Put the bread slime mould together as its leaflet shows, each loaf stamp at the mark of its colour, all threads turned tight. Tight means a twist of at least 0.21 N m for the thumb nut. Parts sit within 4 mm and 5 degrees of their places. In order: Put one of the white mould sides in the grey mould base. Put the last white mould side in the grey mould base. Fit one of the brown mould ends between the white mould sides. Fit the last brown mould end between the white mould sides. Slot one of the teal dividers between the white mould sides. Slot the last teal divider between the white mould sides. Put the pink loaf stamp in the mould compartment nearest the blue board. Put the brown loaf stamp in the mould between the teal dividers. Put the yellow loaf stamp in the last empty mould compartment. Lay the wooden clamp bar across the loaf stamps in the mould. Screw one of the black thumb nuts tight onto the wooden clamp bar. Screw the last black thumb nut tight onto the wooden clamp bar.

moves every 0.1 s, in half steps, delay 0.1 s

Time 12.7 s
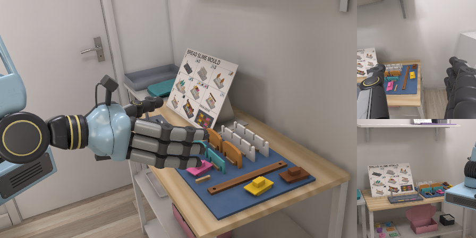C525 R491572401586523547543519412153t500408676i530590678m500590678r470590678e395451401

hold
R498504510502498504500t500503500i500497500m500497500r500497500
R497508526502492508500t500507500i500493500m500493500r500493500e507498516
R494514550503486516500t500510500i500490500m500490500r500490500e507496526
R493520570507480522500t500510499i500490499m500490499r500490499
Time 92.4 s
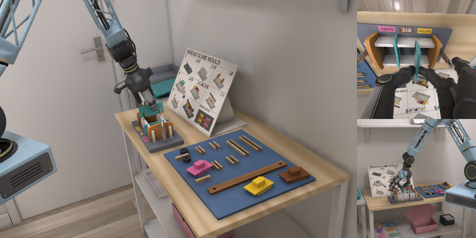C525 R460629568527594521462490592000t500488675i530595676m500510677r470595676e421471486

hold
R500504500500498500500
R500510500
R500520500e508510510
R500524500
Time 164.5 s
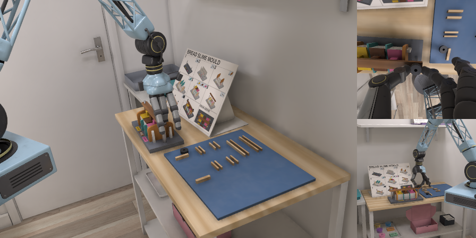C525 R472627532500600500518500402023t500474676i530595676m500520678r470595676e415468486

R500502504500606500500e471506533
R500500504500596500500
R500500502500560500500
hold
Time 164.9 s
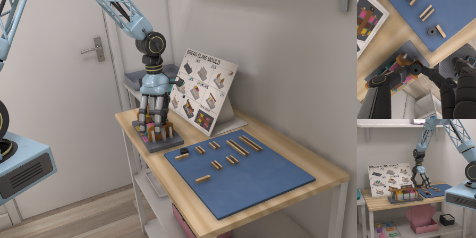C525 R471627532500600500458500409023t500474676i530595676m500520678r470595676e410468491

R502502502500502500500
hold
Rt500511496m500481492
Rt500503499m500494498
Rt500499500m500500501
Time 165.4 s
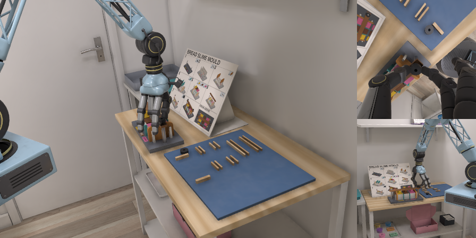C525 R471627533500600500455500411024t500474676i530595676m500521678r470595676e409469492

R502500500500496500500m500499500
R502500500500486500500t500499500m500500499
R502502500500450500500t500499500m500500499
R502502500500416500500t500496500m500502499
R502500498500396500500t500494500i500511494m500507500r500511494
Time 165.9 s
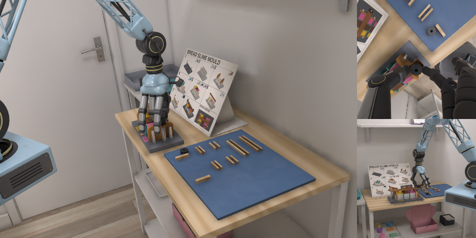C525 R472627533500600500468500405028t500472676i530595676m500523678r470595676e410469491

R500498498500390500500i500517491m500507500r500517491e536494461
R500498498500388500500t500498500i500517490m500505500r500517490
R500500498500388500500i500515490m500501500r500515490
R500500500500390500500t500501500i500513491r500513490
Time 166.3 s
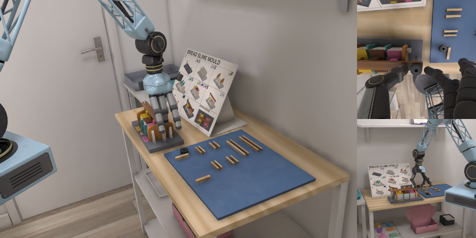C525 R472627532500600499542499409040t500467676i530610668m500530678r470609668e417468484

R500500500500390500500i500510493r500510492
R500498500502390500500i500506495r500507495e538502460
R500500500500392500500
R502500500500394500500i500502498
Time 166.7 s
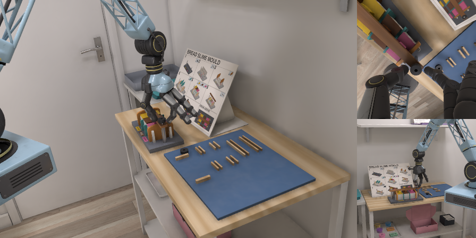C525 R472627532500600500594499467039t500468676i530623659m500530678r470623658e423468478

R500500500500396500500i500504496
R502500500500396502500e540508462
R500500498500394502500
R502500500500394500500
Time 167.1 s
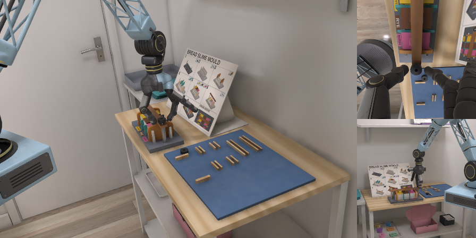C525 R472627533500600500587500549039t500468676i530622659m500530678r470624657e433469469

R500500500500394500500
R498500502500396500500e540514462
R500500500500396500500
R500500500500394500500
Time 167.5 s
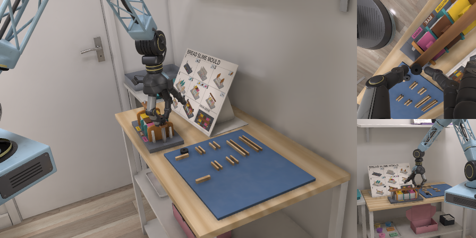C525 R472627533500600500539500592039t500468676i530622659m500530678r470624657e438471463

R500500500500394500500
R500502502500394500500
R500500500500396500500e544526462
R500500500498398500500
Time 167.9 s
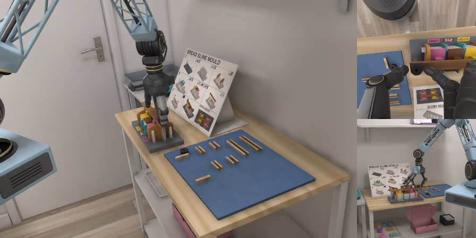C525 R472627533500600500465500594039t500468676i530622659m500530678r470624657e446475456

R500500500500400500500
R500502502500400500500
R498500498500398500500e540534462
R498500500500398500500
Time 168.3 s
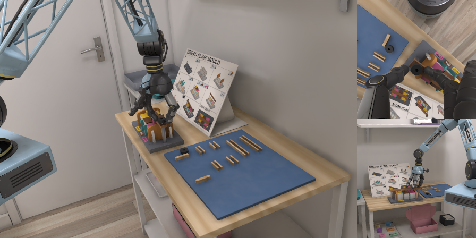C525 R472627533500600500412500547039t500468676i530622659m500530678r470624657e454480449

R500500500500400500500
R500500500500400500500e537538468
R500502500500402500500
R500502498500404500500e537542468
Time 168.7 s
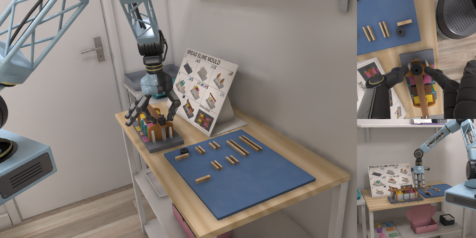C525 R471627533500600500403500477039t500468676i530622659m500530678r470624657e462488441

R500500498500404498500
R498500500500404498500
R500500500498404500500e531542475
R498500500498406500500
